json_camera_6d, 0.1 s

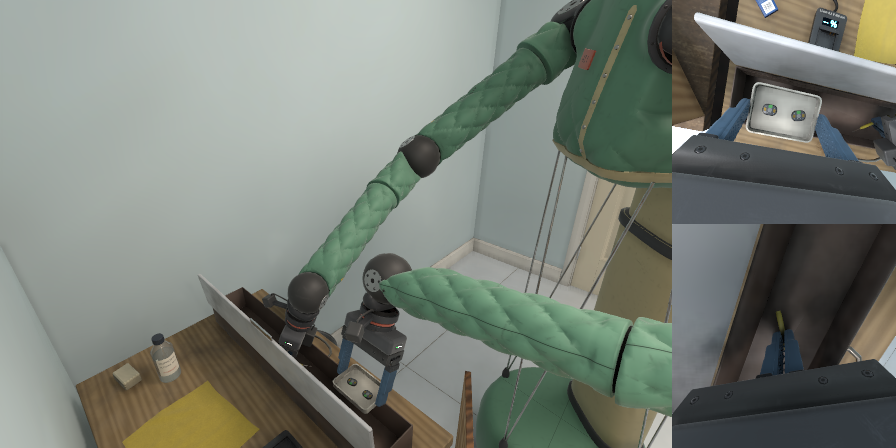R -118 324 923, -28 85 45, 22 -40 89, 4. L 47 293 715, -21 95 21, -67 -30 68, 89. Camera 1487, -6 -89 -45
{"right": {"position": [-0.118, 0.324, 0.923], "rotation": [-0.935, -0.348, 0.071, 0.217, -0.404, 0.889], "gripper": 0.004}, "left": {"position": [0.047, 0.293, 0.715], "rotation": [-0.711, 0.004, -0.703, -0.672, -0.299, 0.678], "gripper": 0.089}}

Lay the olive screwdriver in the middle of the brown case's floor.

{"right": {"position": [-0.117, 0.331, 0.926], "rotation": [-0.935, -0.349, 0.071, 0.218, -0.404, 0.888], "gripper": 0.000}, "left": {"position": [0.048, 0.293, 0.715], "rotation": [-0.711, 0.004, -0.703, -0.671, -0.299, 0.678], "gripper": 0.083}}
